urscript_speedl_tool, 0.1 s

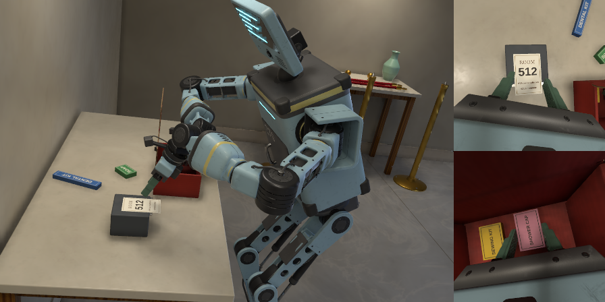R -100 807 1532, -51 86 -4, -10 -1 100, 49. L -130 682 1177, -47 88 7, 14 -1 99, 59. Base. Camera 1627, 6 41 91, 99 -15 0

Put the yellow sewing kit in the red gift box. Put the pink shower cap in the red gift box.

speedl(in_tool([0.004, 0.000, -0.005, 0.00, 0.00, 0.00]), a=5) # right
rq_move(119) # right
speedl(in_tool([0.000, 0.000, 0.000, 0.00, 0.00, 0.00]), a=5) # left
rq_move(119) # left
set_base([0.000, 0.000, 0.00])
